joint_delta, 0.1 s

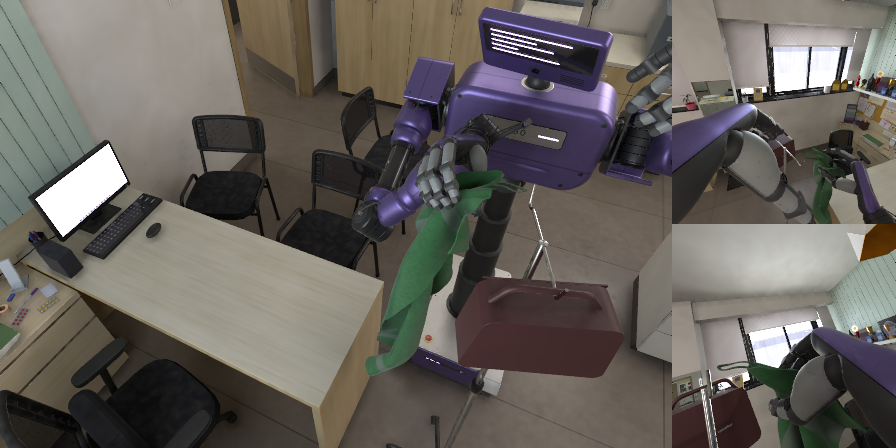R joints 61 4 -47 139 -30 -110 83, 671 -66 866, 88 38 -27, 47 -66 58, 51, tips 24 40 217, 37 122 219, 7 113 219, -22 118 212, -48 115 191. L joints 125 41 -45 99 -83 101 -100, 519 192 1134, 12 -59 -80, -99 0 -15, 168, tips 26 19 216, 37 -182 218, 7 -183 219, -22 -184 213, -49 -181 180. Torso joints 634. Camera 1472 24 1593, -60 -33 -72, -45 89 -3

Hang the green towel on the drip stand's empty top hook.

R518453481513437453473485t507529493i499482496m500493497r500499500l500500500 L499500500501499499501500i500500500
